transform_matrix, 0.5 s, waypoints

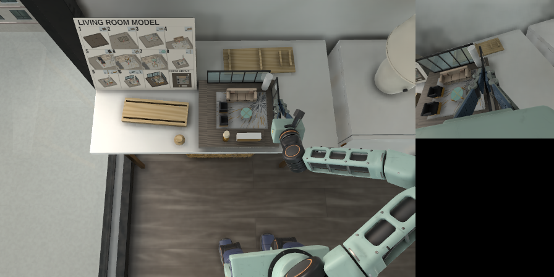R 584 -86 126, 82 -8 -56, -10 -100 0, 5. Base. Camera 196 215 1172, 27 -3 -96, -11 -99 0
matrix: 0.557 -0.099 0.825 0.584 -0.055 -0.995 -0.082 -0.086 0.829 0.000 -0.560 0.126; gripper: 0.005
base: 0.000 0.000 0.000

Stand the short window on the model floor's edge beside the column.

matrix: 0.558 -0.098 0.824 0.583 -0.056 -0.995 -0.081 -0.086 0.828 -0.001 -0.561 0.126; gripper: 0.024
